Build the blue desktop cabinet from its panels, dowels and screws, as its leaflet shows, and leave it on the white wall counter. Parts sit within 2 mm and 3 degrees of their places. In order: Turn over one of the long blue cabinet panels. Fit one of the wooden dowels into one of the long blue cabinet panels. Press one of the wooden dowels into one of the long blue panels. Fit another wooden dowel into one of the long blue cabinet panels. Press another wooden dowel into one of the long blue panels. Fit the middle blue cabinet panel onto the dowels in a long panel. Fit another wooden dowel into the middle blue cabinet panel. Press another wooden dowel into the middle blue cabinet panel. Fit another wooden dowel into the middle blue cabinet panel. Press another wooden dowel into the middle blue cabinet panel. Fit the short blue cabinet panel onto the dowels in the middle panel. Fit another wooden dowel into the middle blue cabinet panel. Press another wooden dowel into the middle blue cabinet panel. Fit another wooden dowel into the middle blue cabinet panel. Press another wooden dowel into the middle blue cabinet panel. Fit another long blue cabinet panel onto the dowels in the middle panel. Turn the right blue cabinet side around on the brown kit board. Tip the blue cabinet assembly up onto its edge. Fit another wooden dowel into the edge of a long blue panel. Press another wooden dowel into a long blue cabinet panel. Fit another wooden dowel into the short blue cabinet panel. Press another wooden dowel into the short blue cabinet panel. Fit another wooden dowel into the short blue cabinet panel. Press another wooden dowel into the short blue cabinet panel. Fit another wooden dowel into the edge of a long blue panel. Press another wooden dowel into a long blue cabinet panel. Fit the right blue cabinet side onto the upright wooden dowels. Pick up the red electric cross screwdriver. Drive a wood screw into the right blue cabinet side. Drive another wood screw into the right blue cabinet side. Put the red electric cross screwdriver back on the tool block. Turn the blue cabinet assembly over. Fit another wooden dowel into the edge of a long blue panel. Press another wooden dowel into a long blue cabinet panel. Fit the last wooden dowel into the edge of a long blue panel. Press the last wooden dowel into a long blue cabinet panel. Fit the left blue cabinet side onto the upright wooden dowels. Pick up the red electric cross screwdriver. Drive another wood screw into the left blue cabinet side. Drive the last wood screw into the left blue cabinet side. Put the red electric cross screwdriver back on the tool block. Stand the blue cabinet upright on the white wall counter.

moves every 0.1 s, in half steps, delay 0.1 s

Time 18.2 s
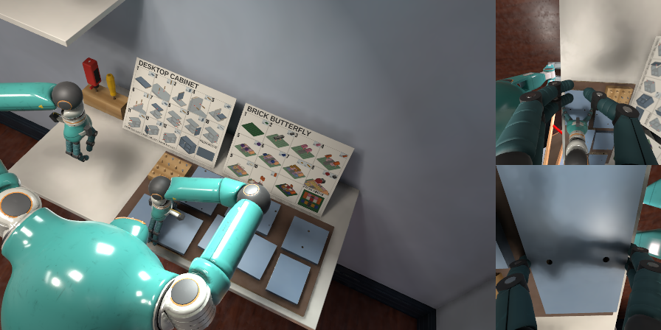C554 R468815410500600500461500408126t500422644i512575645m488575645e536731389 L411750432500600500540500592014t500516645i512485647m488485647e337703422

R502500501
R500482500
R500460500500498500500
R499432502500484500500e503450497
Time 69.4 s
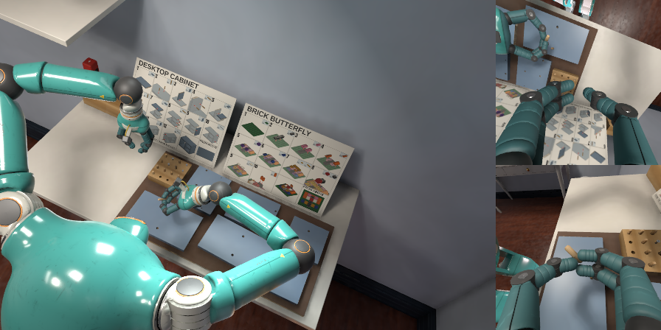C554 R468789418421558520530507595000t500491629i512507631m488504630e567745356 L448748440500600500401500515013t500516646i512486646m488486647e373687434

R505478518490542545500
R502478520490540545500
R502478520492540546500
R502476520492540546500
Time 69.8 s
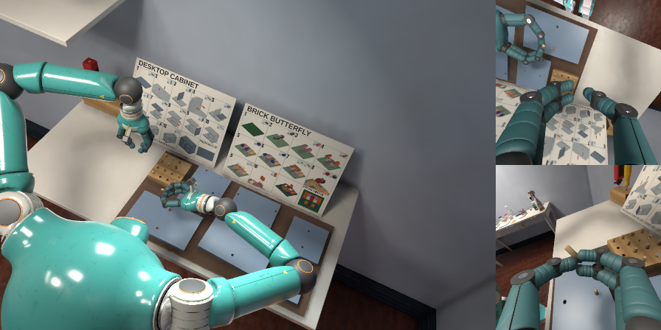C554 R468783423415532543552528581000t500491629i512507631m488504630e570754346 L448748440500600500401500515013t500516646i512486646m488486647e373687434

R500476519492540546500
R498476518492540546500
R499478516492534539500 L500500500
R502484515495528530500
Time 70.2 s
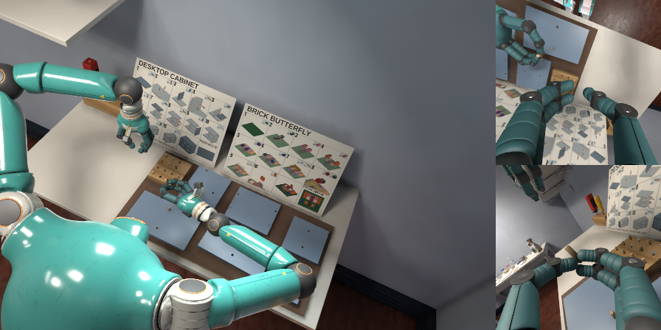C554 R469778428425508566559552561000t500491629i512507631m488504630e570755344 L448748440500600500401500515013t500516646i512486646m488486647e373687434

R501490511497520522500
R500492506498514514500
R499496502498506508500
R500498500499502502500
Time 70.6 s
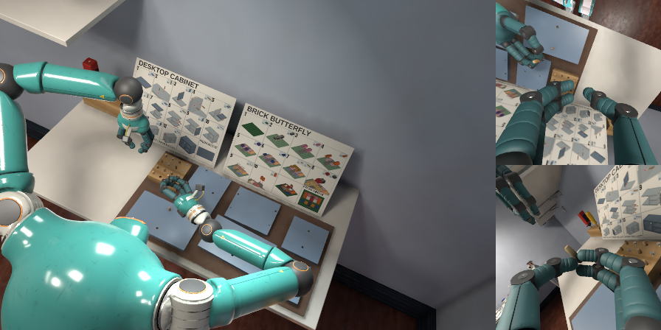C554 R469775430434500575559562552000t500491629i512507631m488504630e569757346 L448748440500600500401500515013t500516646i512486646m488486647e373687434

hold
hold
L514504502
L529508503
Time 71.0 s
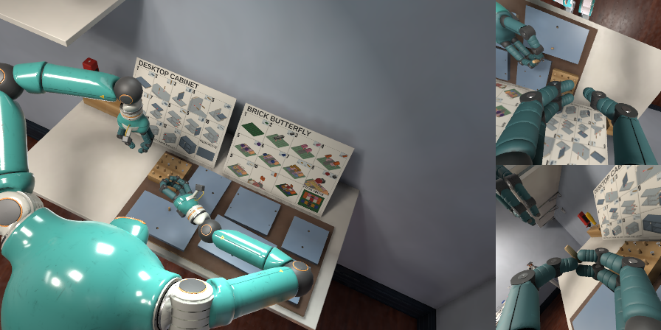C554 R469775430434500575559563551000t500491629i512507631m488504630e569757346 L448748440500600500401500515013t500516646i512486646m488486647e373687434

L542514505e544496507
L554516508e555494506
L558516508e558500508
L557516505500500500500e556504507
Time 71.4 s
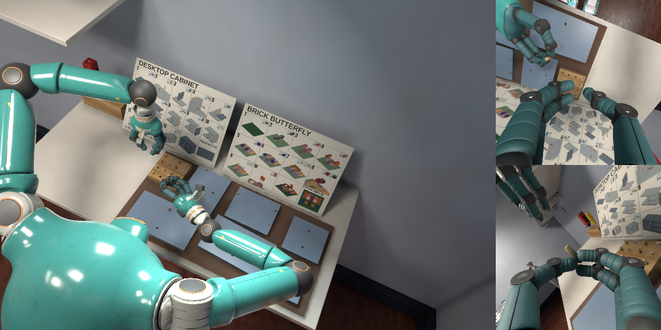C554 R469775430434500575559563551000t500491629i512507631m488504630e569757346 L458751441500600500401500515013t500516646i512486646m488486647e382686436

L551516505e553506506
L544514505
L536510505
L526508504
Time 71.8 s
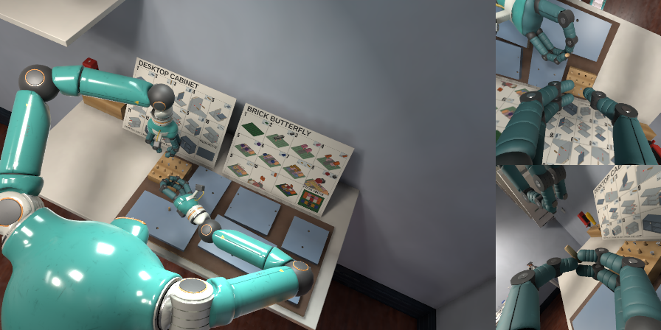C554 R469775430434500575559563551000t500491629i512507631m488504630e569757346 L468754442499600500401499514013t500516646i512486646m488486647e393687437

L518506503
L512504502
hold
L502500501
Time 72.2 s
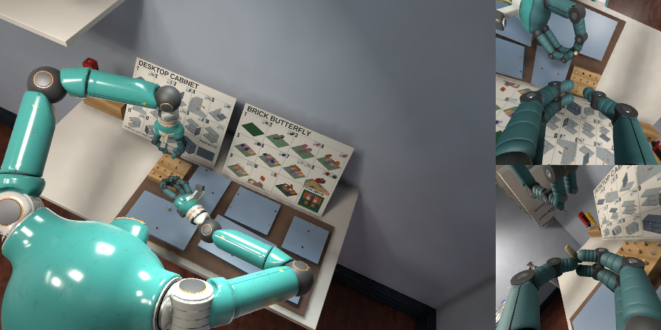C554 R469775430434500575559563551000t500491629i512507631m488504630e569757346 L472755443500600500401500515013t500516646i512486646m488486647e398688437

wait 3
L500504492e499492496
L501510484e503482490
L501516475498502499500e508468481
L501522471e512460476
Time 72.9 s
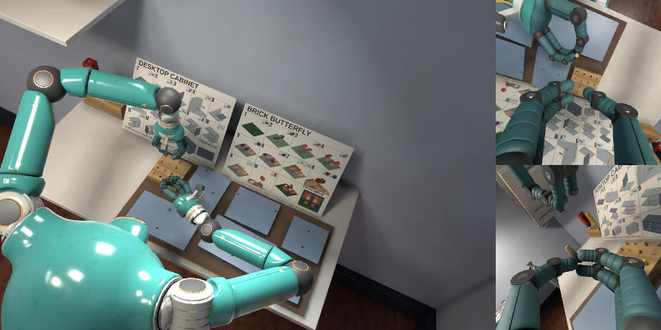C554 R469775430434500575559563551000t500491629i512507631m488504630e569757346 L472756441500600500401500514013t500516646i512486646m488486647e398687436

L500518473500500500500e512460474
R500502500 L499520475e517472480
L500510479e512474481
L500510485e508484488
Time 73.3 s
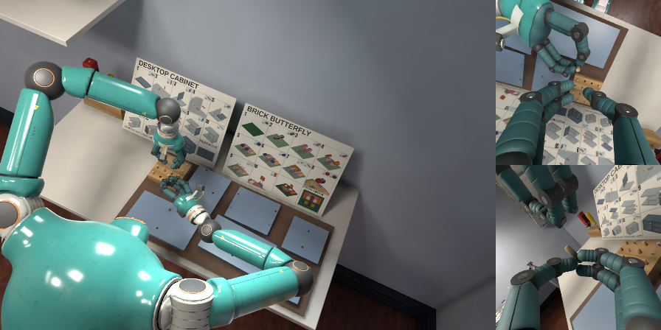C554 R469775430434500575559563551000t500491629i512507631m488504630e569757346 L472760436500600500401500515013t500516646i512486646m488486647e401679431

L501506490e505486489
L500506494
hold
hold
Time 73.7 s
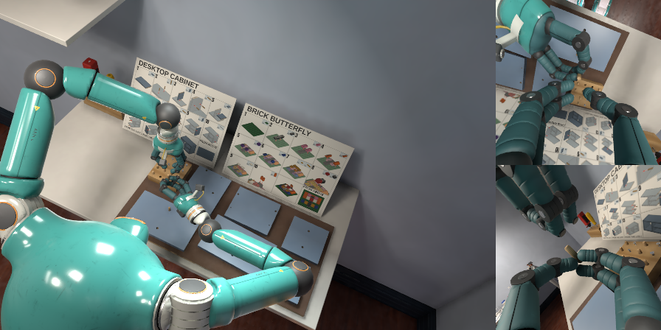C554 R469775430434500575559563551000t500491629i512507631m488504630e569757346 L472762433500600500401500515013t500516646i512486646m488486647e403676429

L500500500
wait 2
L499504496e504494495
L498512493e507490492
L496516492e509492492
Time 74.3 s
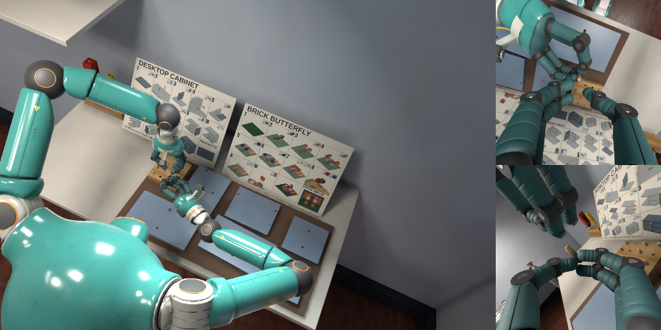C554 R469775430434500575559563551000t500491629i512507631m488504630e569757346 L472763433500600500401500515013t500516646i512486646m488486647e403675429

L498520493e509498497
L499516496e509498497
L500514500e504500499
L500508500e500500500
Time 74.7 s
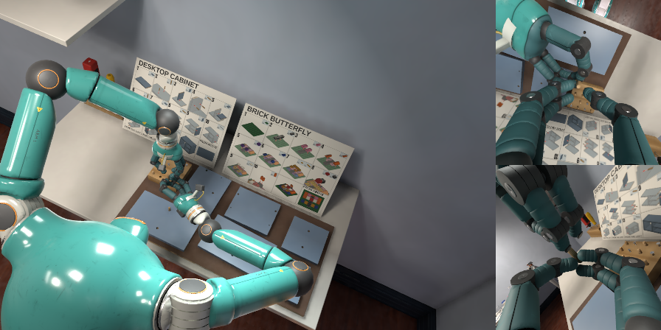C554 R469775430434500575559563551000t500491629i512507631m488504630e569757346 L471766431500600500401500514013t500516646i512486646m488486647e405674427

Le500500500
hold
hold
Lt500495500i500504500m500504500
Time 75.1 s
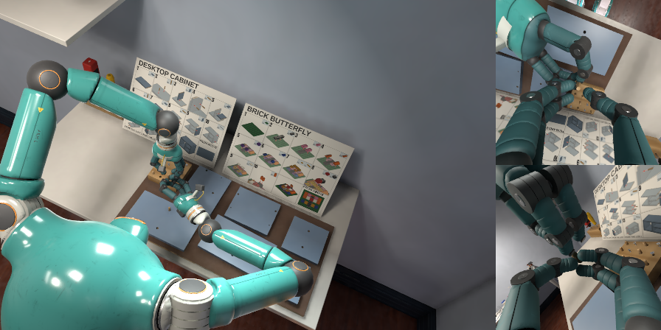C554 R469775430434500575559563551000t500491629i512507631m488504630e569757346 L471768431500600500401500514013t500516646i512486646m488486647e405675427

L500500500m500505500
Lt500494500i500504500m500505500
Lt500494500i500505500m500505500
Lt500495500m500505500
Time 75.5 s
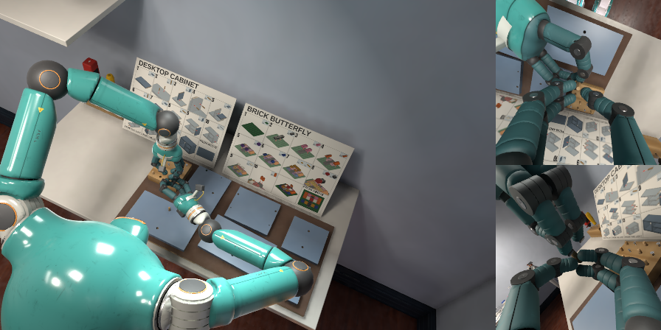C554 R469775430434500575559563551000t500491629i512507631m488504630e569757346 L471767431500600500401500515004t500511646i512489646m488490647e405674427

Lt500496500i500505500m500505500
Lt500498499i500501499m500501499
Lt500495497i500504498m500502498
Lt500493496i500505497m500503498
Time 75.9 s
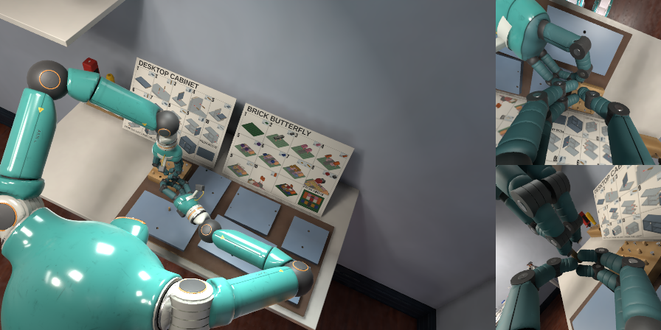C554 R469775430434500575559563551000t500491629i512507631m488504630e569757346 L471767431500600500401500515000t500507646i512492647m488495647e405674427

Lt500494497
Li500506498
hold
hold
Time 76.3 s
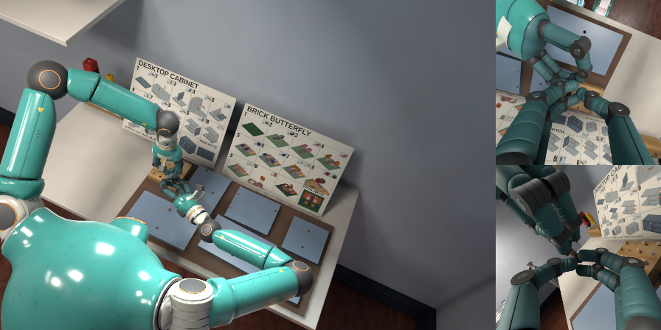C554 R469775430434500575559563551000t500491629i512507631m488504630e569757346 L471767431500600500401500515000t500505645i512492646m488496645e405674427

Lt500498499i500502499m500501499
Lt500501500i500499500m500501500
Lt500502500i500498500m500498500
Lt500503500i500496500m500497500
Lt500504500i500495500m500495500
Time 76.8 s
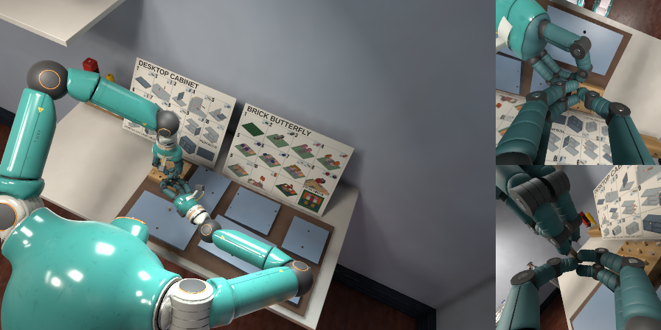C554 R469775430434500575559563551000t500491629i512507631m488504630e569757346 L471767431500600500401500515000t500507645i512492646m488495645e405674427

Lt500508500i500492500m500492500
Lt500508501i500494501m500492501
Li500497500
hold
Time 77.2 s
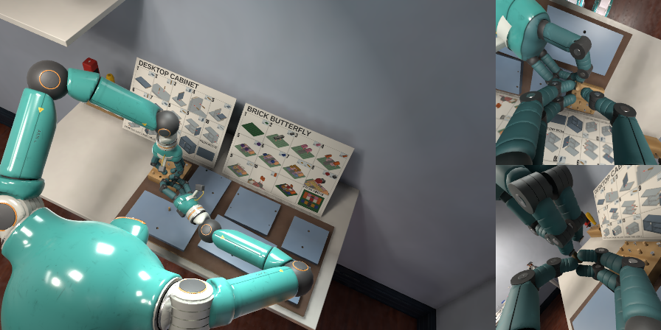C554 R469775430434500575559563551000t500491629i512507631m488504630e569757346 L471768431500600500401500515012t500515645i512485646m488487646e405675427

Lm500498501
L500502500
L501504503
L501506504
hold
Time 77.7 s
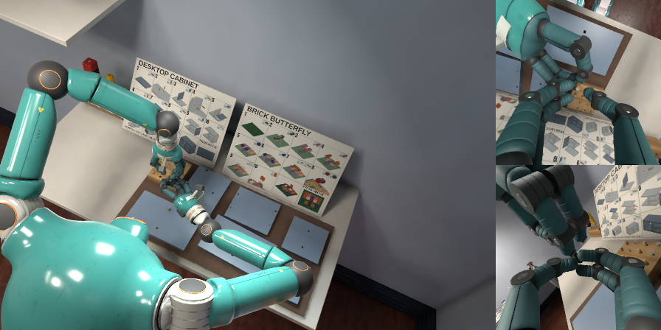C554 R469775430434500575559563551000t500491629i512507631m488504630e569757346 L471768432500600500401500515015t500516646i512485646m488485647e405675428

hold
hold
Lt500495500i500504501m500505500
hold
Lt500495500i500504500m500506500
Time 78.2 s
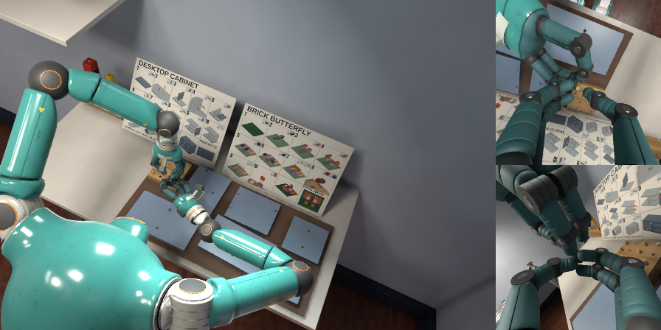C554 R469775430434500575559563551000t500491629i512507631m488504630e569757346 L472768432500600500401500515011t500514646i512486647m488487647e405675428

Lt500495500i500506500m500506500
Lt500495500i500506500m500506500
Lt500495500m500505500
Lt500498499i500502499m500502499
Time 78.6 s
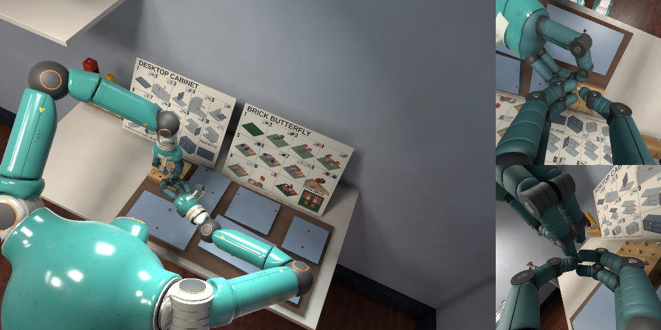C554 R469775430434500575559563551000t500491629i512507630m488504630e569757346 L472768432500600500401500515000t500509646i512490648m488493647e405675428

Lt500496497i500505497m500503498
Lt500495497i500506497
Lt500493497i500507497m500504498
Lt500494498m500503499
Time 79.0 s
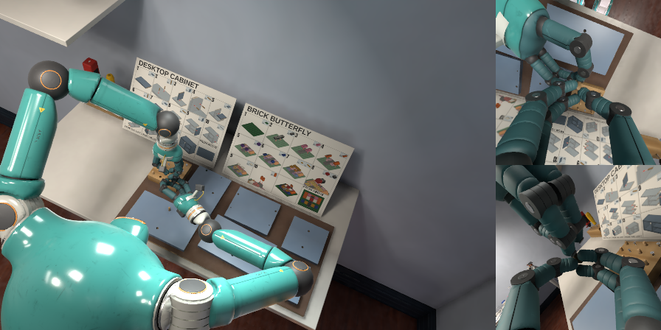C554 R469775430434500575559563551000t500491629i512507630m488504630e569757346 L472768432500600500401500515000t500507645i512491647m488496645e405675428

Lt500498499i500503499m500501500
Lt500501500i500501500m500499500
Lt500502500i500498500m500498500
Lt500503500i500497500m500496500
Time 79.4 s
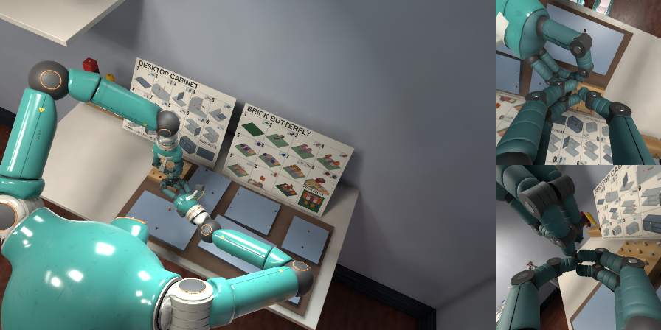C554 R469775430434500575559563551000t500491629i512507630m488504630e569757346 L472768432500600500401500515000t500508645i512490647m488496645e405675428

Lt500504500i500496500m500495500
Lt500507500i500494500m500491501
Li500496499m500492501
Lm500494501
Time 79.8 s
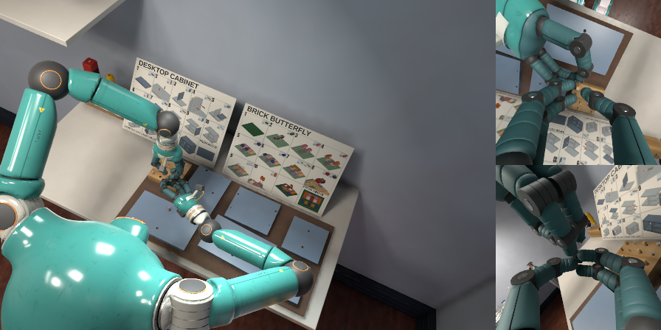C554 R469775430434500575559563551000t500491629i512507630m488504630e569757346 L471768432500600500401500515009t500513645i512485647m488490646e405675428

hold
Lt500501500m500498500
L500502500
L501506498
hold
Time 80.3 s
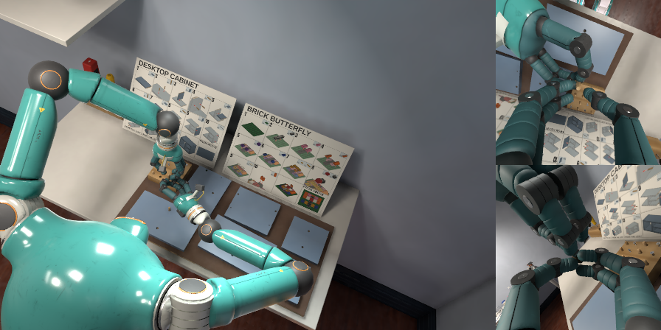C554 R469775430434500575559563551000t500491629i512507630m488504630e569757346 L472768432500600500401500515015t500516645i512484646m488485646e405675428

L498502499i500501500
hold
hold
hold
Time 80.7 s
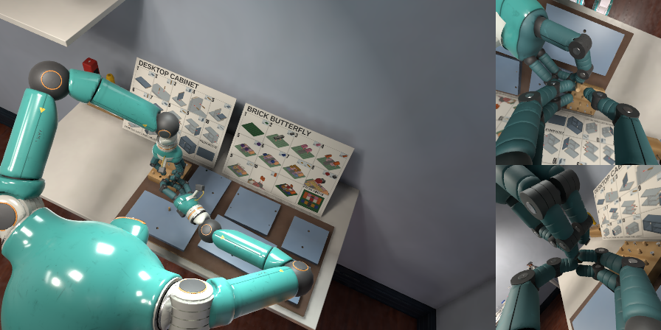C554 R469775430434500575559563551000t500491629i512507630m488504630e569757346 L471769432500600500401500515015t500516645i512485646m488485646e405675428

Lt500496500i500504500m500504500
hold
Li500504500m500504500
Lt500496500i500504500m500505500
Lt500496500i500504500
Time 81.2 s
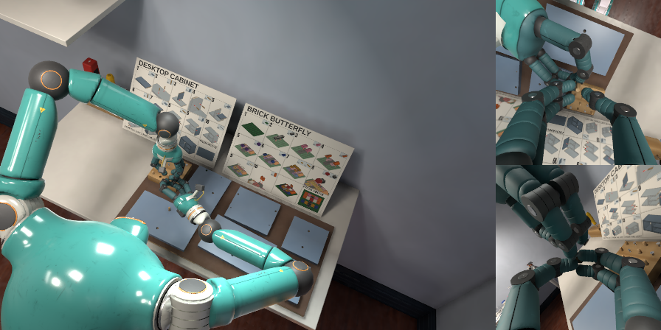C554 R469775430434500575559563551000t500491629i512507630m488504630e569757346 L471769432500600500401500515008t500513645i512488646m488488646e405675428

Li500504500m500505500
Lt500496500i500499500m500505500
Lt500499500i500501500m500501500
Lt500497498i500504498m500501498
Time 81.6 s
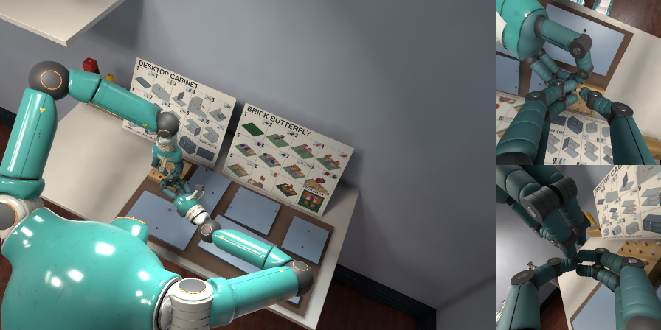C554 R469775430434500575559563551000t500491629i512507630m488504630e569757346 L471769432500600500401500515001t500509645i512490647m488493647e405675428

Lt500496497i500507497m500502498
Lt500497498i500506498
Lt500496499
Lt500497499
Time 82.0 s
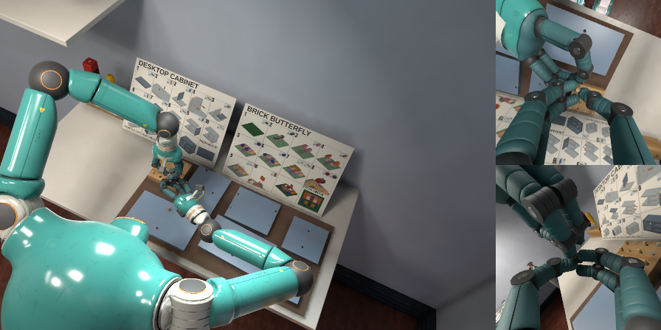C554 R469775430434500575559563551000t500491629i512507630m488504630e569757346 L471769432500600500401500515000t500508644i512490646m488495645e405675428

hold
Li500506498
Rt500501500i500497499
Rt500501500i500499500
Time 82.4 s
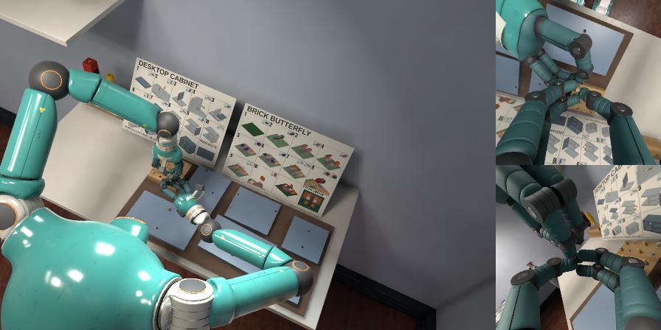C554 R469775430434500575559563551000t500491629i512507630m488504630e569757346 L471769432500600500401500515000t500508645i512490647m488496645e405675428

Rt500498500i500502500m500502500
Rt500497500i500503500m500503500
Rt500496499i500504499m500505500
Rt500494500i500507500m500509501
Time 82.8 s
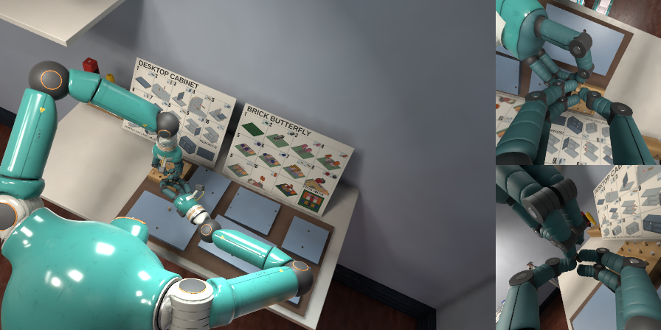C554 R469775430434500575559563551002t500489630i512509631m488506630e569757346 L471769432500600500401500515000t500508645i512491647m488496645e405675428

Rt500496500m500508501 Lt500499500i500504499m500499501
hold
Rm500503500
Rm500502500
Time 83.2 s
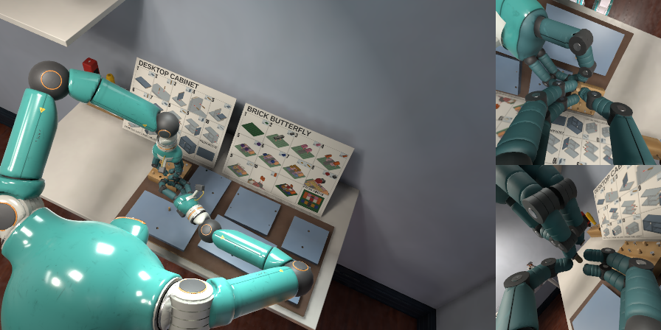C554 R469775430434500575559563551013t500484629i512515631m488514631e569757346 L471769432500600500401500515000t500509645i512491647m488495646e405675428

R500502500
hold
R500502500
R500502500
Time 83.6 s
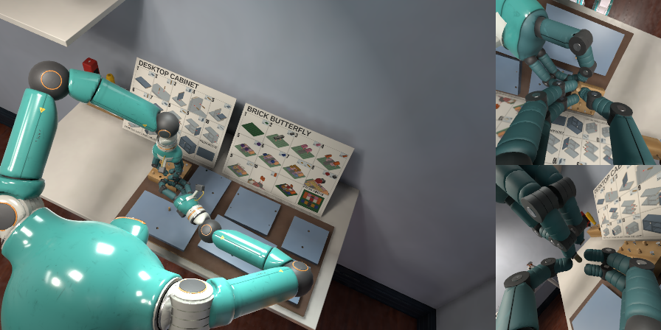C554 R469775430434500575559563551014t500484630i512515631m488515631e569757346 L471769432500600500401500515000t500509645i512491647m488495646e405675428

R500504500
hold
R500504500
R500506500
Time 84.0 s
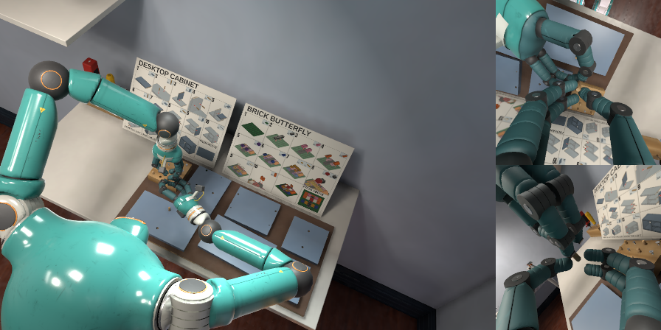C554 R469776430434500575559563551014t500484630i512515631m488515631e568758345 L471769432500600500401500515000t500509645i512491647m488495646e405675428

R500508500
hold
hold
hold
R501512498 L500488500
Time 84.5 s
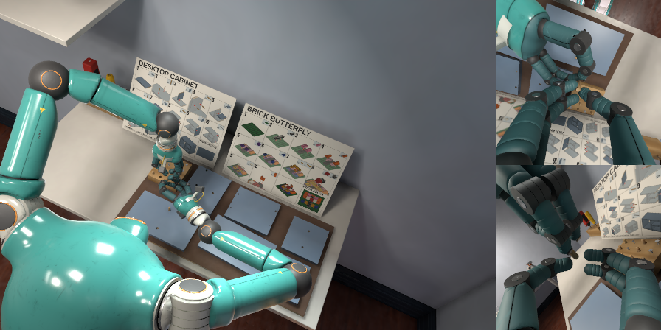C554 R469777430434500575559563551014t500484630i512515631m488515631e568759345 L471769432500600500401500515000t500509645i512491647m488495646e405675428

R503524497 L499474502
R518524489 L491464503
R534516479 L481462509
R542510473e512516435 L466474515
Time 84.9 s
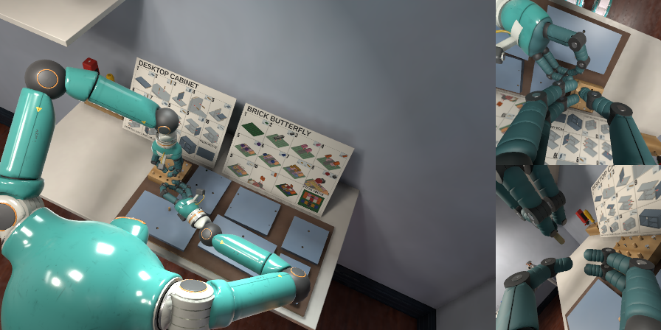C554 R471781429434500575559563551014t500484630i512515631m488515631e568763341 L471765432500600500401500514000t500509645i512491647m488495646e403673427

R542508471 L454486519
R544508472 L449492522
R544506474 L449494522
R536504478 L458496520
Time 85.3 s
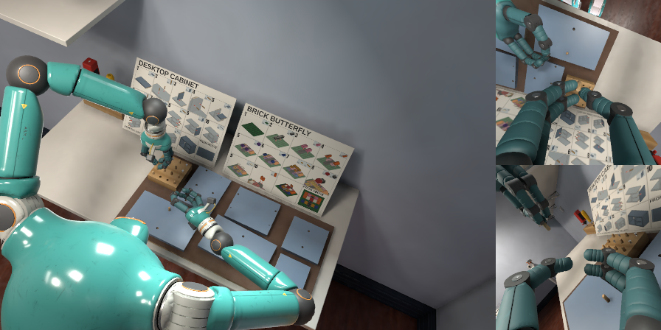C554 R481783423434500575559563551014t500484630i512515631m488515631e571765328 L462760436500600500401500515000t500509645i512491647m488495646e393672427

R527502481 L468496515
R519502487 L476498509
R513502492 L483498507
R508500496
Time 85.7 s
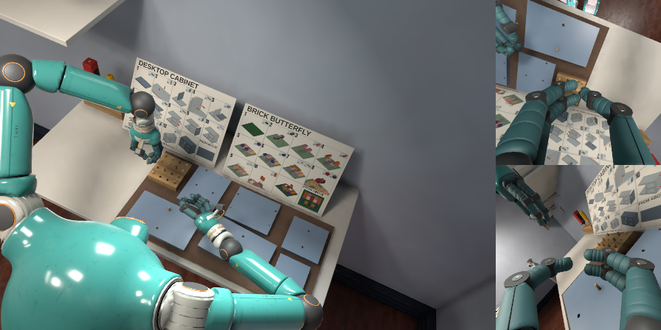C554 R487784419434500575559563551014t500484630i512515631m488515631e574759323 L454759439500600500401500515000t500509645i512491647m488495646e386672427

R503500499
hold
L500500500
Rt500499500
Rt500489507i500511507m500511507
Rt500461513i500539514m500539514
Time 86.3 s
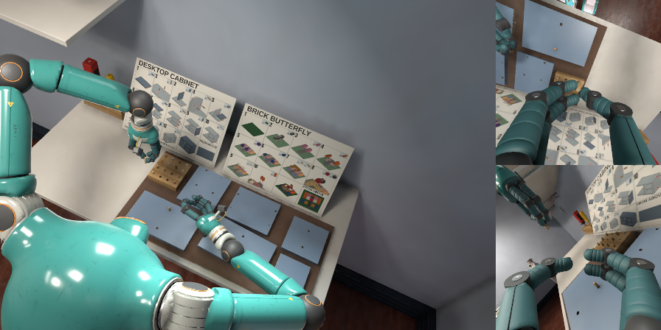C554 R488784419434500575559563551015t500484629i512515631m488515631e574757323 L453759440500600500401500515000t500509645i512491647m488495646e385673427

Rt500432504i500569506m500569506
Rt500429490i500572491m500572491
Rm500549485
Rt500477487i500525486m500525486
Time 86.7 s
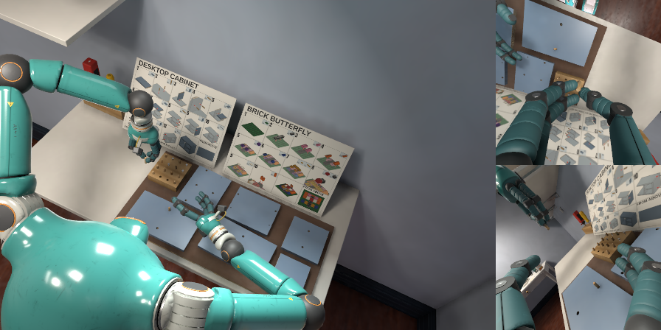C554 R488784419434500575559563551126t500422639i512577642m488577642e574757323 L453759440500600500401500515000t500509645i512491647m488495646e385673427

Rt500491493
Rt500496497m500504497
hold
R499502502499498497500
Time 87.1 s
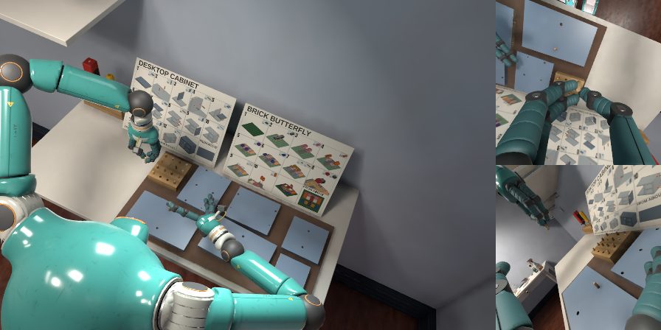C554 R488784419434500575559563551126t500398626i512601629m488600630e574757323 L453759440500600500401500515000t500509645i512491647m488495646e385673427

R500506506498498493500
R501510511498498487500
R503516516496496480500
R506520523496492474500
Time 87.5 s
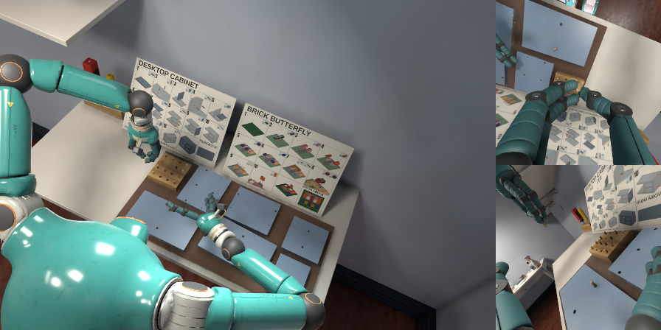C554 R488785420434504575561560551126t500398626i512602629m488600630e574757324 L453759440500600500401500515000t500509645i512491647m488495646e385673427

R508524528493490469500
R512528529493490462500
R518526531492488458500e502474534
R526522531490486453500e503466539 Le501496496
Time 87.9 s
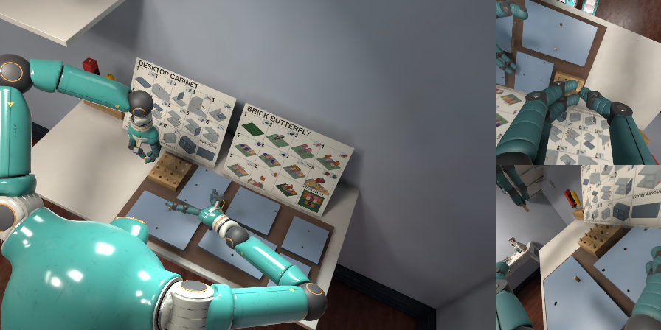C554 R490791425432523569570547553126t500398626i512602629m488600630e575753330 L453759440500600500401500515000t500509645i512491647m488495646e385673427

R533518529488484450500e501460538
R541512530487484448500e498456539
R547506525485482447500e498452541
R551498518484480449500
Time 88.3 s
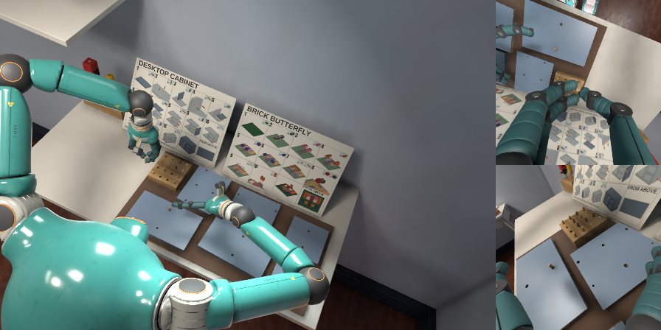C554 R496795431438552559577524559126t500398626i512602629m488600630e575744338 L453759440500600500401500515000t500509645i512491647m488495646e385672426

R555486511484478449500
R557474505482476448500
R559466499479476452500
R557456492478478456500
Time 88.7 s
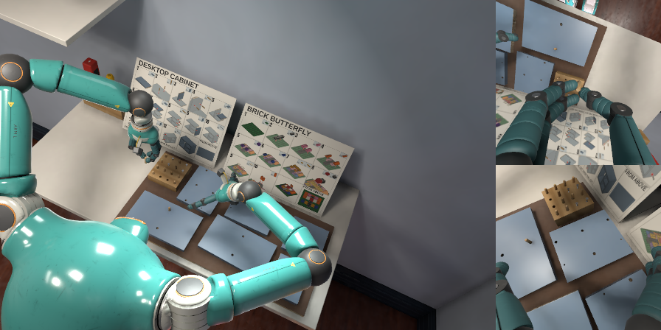C554 R509793433455579542571502571126t500398626i512602629m488600630e574733347 L453759440500600500401500515000t500509645i512491647m488495646e385672427

R556448488479478460500
R552442482478478462500
R546440479479480466500
R540438479480482471500
